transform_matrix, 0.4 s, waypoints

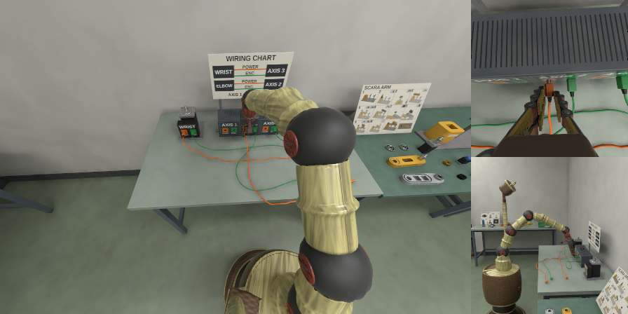R 694 325 72, 30 10 -95, 31 -95 0, 19. Camera 48 214 702, 58 16 -80, 26 -96 0
matrix: 0.902 0.310 0.300 0.694 0.294 -0.951 0.098 0.325 0.316 0.000 -0.949 0.072; gripper: 0.019

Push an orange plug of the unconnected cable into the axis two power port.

matrix: 0.895 0.324 0.305 0.700 0.306 -0.946 0.106 0.327 0.323 -0.001 -0.946 0.072; gripper: 0.000
